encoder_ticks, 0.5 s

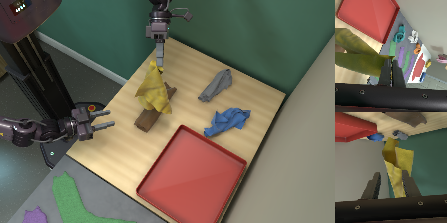R joints -21 34 -23 101 -23 15 10, 388 -58 993, 56 79 -24, -82 58 0, 40. L joints 25 54 -22 118 -65 -10 -29, 491 123 1195, 39 -63 -67, 29 -60 74, 2. Torso joints 947. Base. Camera 817 -381 1957, -24 42 -88, 85 53 2
1808,2435,1788,3199,1784,2216,2161,40,2327,2657,1801,3396,1304,1940,1719,2,947,0,0,2048

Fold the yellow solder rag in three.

1765,2360,1759,3287,1864,2098,2121,40,2328,2657,1801,3395,1303,1940,1719,0,947,0,0,2048
